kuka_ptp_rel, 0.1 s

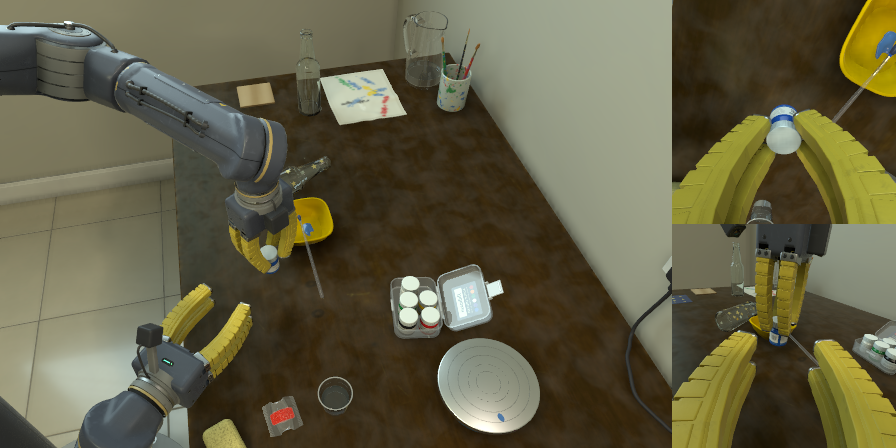R joints -35 22 -11 129 -62 -11 -101, 381 -222 118, 97 22 -5, 22 -97 0, 50. L joints 67 -8 -89 78 101 -108 25, 499 -191 97, 1 1 -100, 100 -10 1, 19. Camera 144 -645 832, 50 43 -76, 65 -76 0

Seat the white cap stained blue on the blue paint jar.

R: PTP_REL {A1 0.21, A2 0.03, A3 -0.15, A4 -0.12, A5 0.11, A6 -0.13, A7 -0.03}
R: GRIP(48.7)
L: PTP_REL {A1 1.24, A2 -0.10, A3 -1.10, A4 0.29, A5 1.04, A6 0.86, A7 11.86}
L: GRIP(14.3)
